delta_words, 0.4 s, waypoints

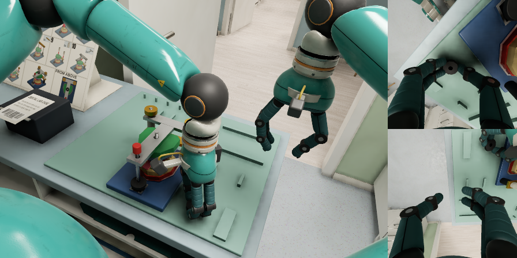R 190 308 385, -1 100 0, -91 -1 42, 35, tips 0 -26 145, 12 26 147, -12 25 147. L 35 439 349, 1 100 -3, -35 3 94, 21, tips 0 18 145, 12 -19 146, -12 -21 146. Base. Camera 467, 5 60 80, 100 -8 0

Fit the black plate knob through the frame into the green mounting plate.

Rt500500500i500500500m500499499 L left 7 up 44 away 8 ccw 3 close 15t500489496i500508498m500510497 B500500500
